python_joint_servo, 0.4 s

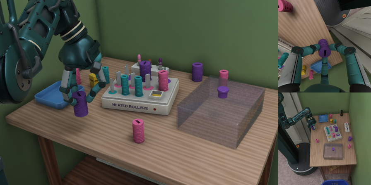R joints -21 -14 122 -31 -103 -105, 289 45 916, -8 14 -99, -45 88 16, 31, tips 0 -24 152, 20 12 152, -20 12 152. Torso joints 812. Camera -260 -420 1309, 77 41 -49, 44 -89 -5
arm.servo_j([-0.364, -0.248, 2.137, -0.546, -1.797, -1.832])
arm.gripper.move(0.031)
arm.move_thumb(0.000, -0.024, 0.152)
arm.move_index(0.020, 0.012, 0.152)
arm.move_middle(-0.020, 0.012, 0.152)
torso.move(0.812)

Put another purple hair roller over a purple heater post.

arm.servo_j([-0.199, -0.046, 2.161, -0.585, -1.958, -1.985])
arm.gripper.move(0.016)
arm.move_thumb(0.000, -0.014, 0.148)
arm.move_index(0.007, 0.004, 0.146)
arm.move_middle(-0.007, 0.004, 0.146)
